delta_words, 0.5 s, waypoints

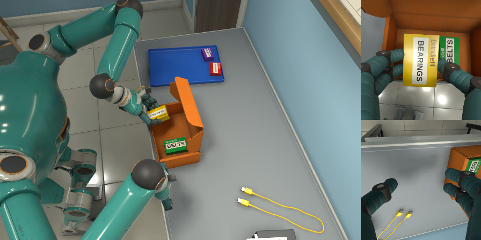R -31 858 341, 13 96 26, -27 -22 94, 66, tips 0 -42 145, 12 41 147, -12 40 147. L -72 868 605, 60 79 14, 25 -1 -97, 39, tips 0 28 144, 12 -29 146, -12 -28 146. Base. Camera 991, 1 83 56, 100 -1 0

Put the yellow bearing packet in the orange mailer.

R right 1 up 1 tipaway 0 open 1t500500501i500500500 L right 30 down 50 away 10 tipaway 0 close 14t500468487i500527492m500527492 B500500500
